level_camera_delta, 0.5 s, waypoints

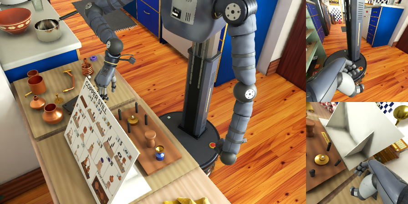R -203 841 921, 2 100 5, -52 5 -85, 40, tips 15 19 124, 24 74 125, 6 75 125, -10 40 66, -21 39 60. L 404 1174 853, 55 79 29, 48 -1 -88, 37, tips 15 -21 124, 21 -72 126, 4 -73 125, -13 -73 121, -28 -75 109. Base. Camera 1758, 0 70 72, 100 0 0

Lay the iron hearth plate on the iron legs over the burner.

R370551544506527495499t500500500i500500500m500501500r500500500l499500499 L500500500500500500501t500500500i500500500m500500500r500500500l500500500 B500500500
